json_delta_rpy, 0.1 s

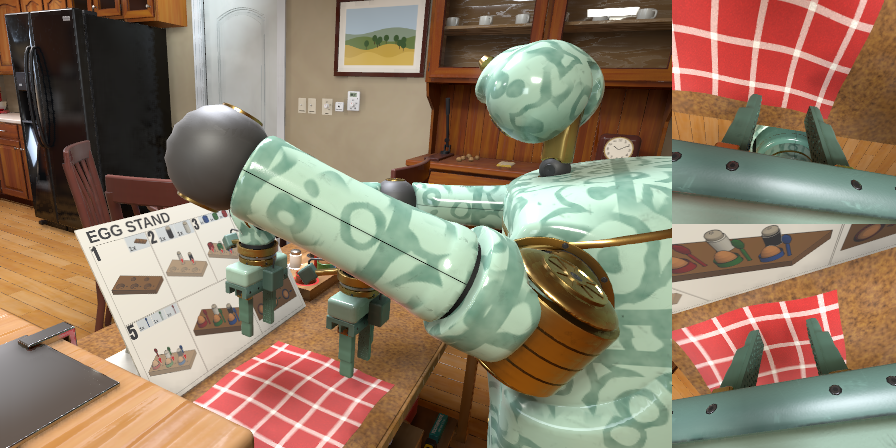R 562 84 858, 1 0 -100, -2 -100 0, 46. L 361 91 858, 0 0 -100, -3 -100 0, 46. Base. Camera 98 640 1252, 47 -84 -28, -87 -50 4

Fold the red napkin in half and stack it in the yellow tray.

{"base": {"forward": 0.7, "left": 11.8, "turn_left": 0.0}}
